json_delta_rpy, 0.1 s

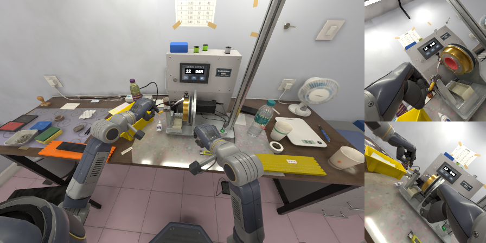R 442 -20 890, 45 21 -87, 79 36 50, 0, tips 15 37 124, 16 57 125, 6 44 68, -10 42 60, -22 41 54. L 560 175 930, 64 -30 -71, -64 30 -71, 0, tips 21 -44 80, 17 -48 124, 6 -44 74, -10 -41 66, -22 -39 60. Base. Head 6 43. Camera 115 9 1291, 73 7 -68, 10 -100 0

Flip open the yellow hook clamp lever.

{"left": {"position": {"x": 0.4, "y": -0.1, "z": -0.3}}}
